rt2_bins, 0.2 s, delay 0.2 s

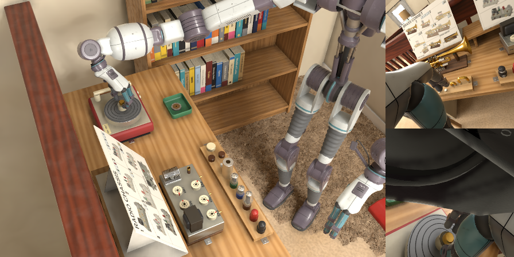R 642 -609 142, 0 0 -100, -9 100 0, 34, tips 21 30 153, 33 85 155, 9 85 154. L 555 356 213, 0 0 -100, -100 0 0, 119, tips 21 14 152, 30 -130 154, 6 -130 154. Base. Camera 1369 478 1404, -48 -45 -75, -68 73 0

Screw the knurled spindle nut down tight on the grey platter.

0 128 128 128 128 128 128 209 128 130 128 128 126 128 128 125 128 128 128 128 128 128 128 0 128 128 128 128 128 128 128 128 128 128 128 128
